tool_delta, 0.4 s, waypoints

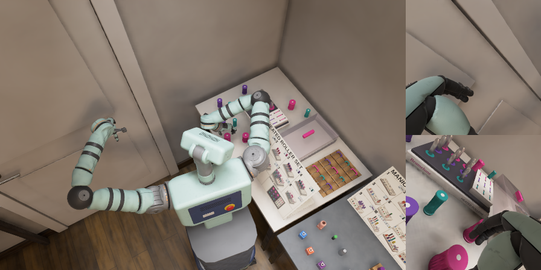R 7 1525 870, 0 100 0, 98 0 20, 52, tips 13 7 104, 18 71 105, 3 72 105. L -522 1243 746, 0 100 0, 32 0 -95, 81, tips 13 10 103, 18 -89 104, 3 -90 105. Base. Camera 1617, -7 87 49, 100 8 0

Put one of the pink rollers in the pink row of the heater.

R502501537500500500501t500500500i500500499m500500500 L500500500 B500500500
